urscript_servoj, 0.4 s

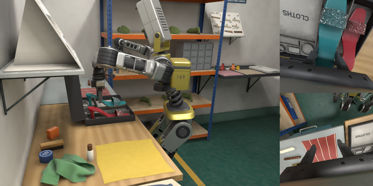R joints 98 83 -78 125 -80 101 -154, 336 -332 181, 9 3 -100, -30 95 1, 70. L joints 110 28 -111 109 -77 74 -86, 395 81 95, 0 0 -100, -31 95 0, 54. Torso joints 341. Base. Camera 172 1336 531, -1 -95 -30, -100 0 2
servoj([1.7116, 1.4538, -1.3581, 2.1825, -1.3892, 1.7555, -2.6922]) # right
rq_move(93) # right
servoj([1.9120, 0.4903, -1.9348, 1.9027, -1.3437, 1.2958, -1.4977]) # left
rq_move(129) # left
set_torso([0.341])
set_base([0.000, 0.000, 0.0000])

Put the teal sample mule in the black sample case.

servoj([1.7130, 1.4530, -1.3569, 2.1814, -1.3875, 1.7575, -2.6921]) # right
servoj([1.9046, 0.4909, -1.9435, 1.9009, -1.3522, 1.2852, -1.5011]) # left
rq_move(153) # left
set_base([0.000, 0.000, 0.0001])
